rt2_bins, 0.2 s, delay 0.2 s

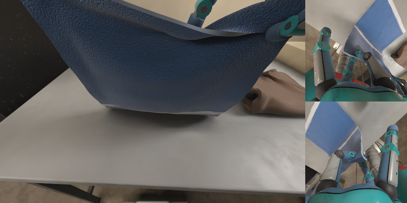R 290 -119 1024, 14 -2 -99, -98 13 -14, 1, tips 0 -7 120, 85 0 118, 0 7 119, -76 0 121. L 319 104 1064, 14 -1 -99, 98 -14 14, 0, tips 0 5 125, 75 0 122, 0 -7 128, -85 0 117. Base. Head 0 43. Camera 160 0 1047, 73 0 -68, 0 -100 0

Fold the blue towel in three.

0 120 129 115 128 128 128 255 128 128 128 128 128 128 128 128 128 128 128 128 121 129 115 128 128 128 255 128 128 128 128 128 128 128 128 128 128 128 128 128 128 128 128 128
